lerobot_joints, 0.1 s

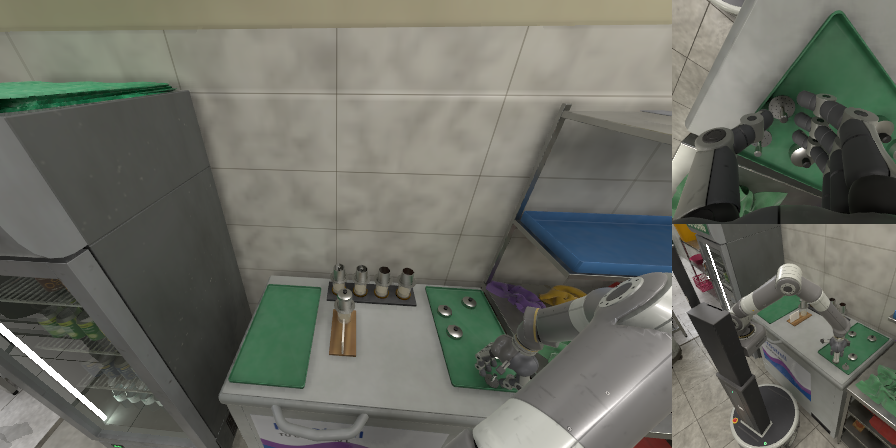R joints 79 47 22 104 -31 37 -74, 339 -462 52, 8 3 -100, 94 32 8, 28, tips 0 -27 176, 30 25 178, 0 24 178, -30 24 178. Torso joints 871. Base. Camera 28 138 902, 83 -17 -54, -20 -98 0
{"j1.pos": 78.8, "j2.pos": 47.1, "j3.pos": 22.0, "j4.pos": 104.3, "j5.pos": -30.9, "j6.pos": 37.3, "j7.pos": -73.7, "grip.pos": 18, "thumb_x.pos": 0.0, "thumb_y.pos": -26.5, "thumb_z.pos": 176.2, "index_x.pos": 30.3, "index_y.pos": 24.8, "index_z.pos": 178.2, "middle_x.pos": 0.0, "middle_y.pos": 24.4, "middle_z.pos": 178.2, "ring_x.pos": -30.3, "ring_y.pos": 24.0, "ring_z.pos": 178.0, "t1.pos": 870.9, "forward.pos": 0.0, "left.pos": 0.0, "turn_left.pos": 0.0}

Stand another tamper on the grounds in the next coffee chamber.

{"j1.pos": 78.9, "j2.pos": 47.2, "j3.pos": 22.0, "j4.pos": 104.3, "j5.pos": -30.9, "j6.pos": 37.3, "j7.pos": -73.8, "grip.pos": 17, "thumb_x.pos": 0.0, "thumb_y.pos": -23.6, "thumb_z.pos": 176.1, "index_x.pos": 30.3, "index_y.pos": 22.4, "index_z.pos": 178.1, "middle_x.pos": 0.0, "middle_y.pos": 22.0, "middle_z.pos": 178.1, "ring_x.pos": -30.3, "ring_y.pos": 21.6, "ring_z.pos": 178.0, "t1.pos": 870.9, "forward.pos": 0.0, "left.pos": 0.0, "turn_left.pos": 0.0}
